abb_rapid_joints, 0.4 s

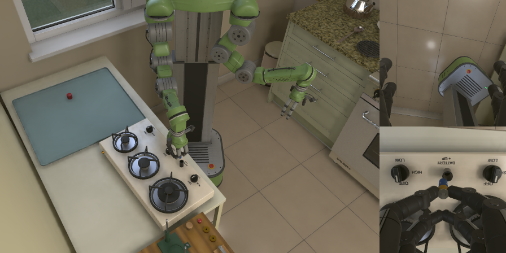R joints -9 11 59 47 107 162 79, 565 -122 975, -1 -1 -100, 80 60 -1, 7, tips 19 -10 146, 18 13 146, -18 4 146, -18 -5 146. L joints 65 -31 75 71 64 -153 131, 228 517 910, -1 0 -100, 66 -75 0, 126, tips 18 74 147, 18 -74 147, -18 -74 147, -18 74 147. Torso joints 721. Base. Camera 1507 -146 2235, -66 5 -75, 4 100 3
T_ROB_R: MoveAbsJ [-8.9,11.1,59.5,46.7,107.0,162.1,79.4], vmax, fine, tool0;
T_ROB_R: g_MoveTo 7.1;
T_ROB_R: Set_thumb [18.6,-10.5,145.6];
T_ROB_R: Set_index [18.4,12.6,145.5];
T_ROB_R: Set_middle [-18.4,4.1,145.5];
T_ROB_R: Set_ring [-18.4,-5.4,145.5];
T_ROB_L: MoveAbsJ [65.1,-30.6,74.9,70.5,64.3,-153.2,131.0], vmax, fine, tool0;
T_ROB_L: g_MoveTo 126.1;
T_ROB_L: Set_thumb [18.4,74.0,146.6];
T_ROB_L: Set_index [18.4,-74.1,146.5];
T_ROB_L: Set_middle [-18.4,-74.1,146.5];
T_ROB_L: Set_ring [-18.4,74.1,146.5];
Set_torso [720.7];
Set_base [0.0,0.0,0.0];

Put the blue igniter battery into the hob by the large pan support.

T_ROB_R: MoveAbsJ [-9.9,12.9,54.1,50.2,109.1,160.1,82.2], vmax, fine, tool0;
T_ROB_R: g_MoveTo 0.0;
T_ROB_R: Set_thumb [18.6,11.5,133.6];
T_ROB_R: Set_index [18.4,-20.3,126.5];
T_ROB_R: Set_middle [-18.4,-26.8,124.5];
T_ROB_R: Set_ring [-18.4,25.4,124.9];
T_ROB_L: MoveAbsJ [65.2,-30.6,74.9,70.5,64.3,-153.2,130.9], vmax, fine, tool0;
Set_base [-0.1,-0.1,0.0];
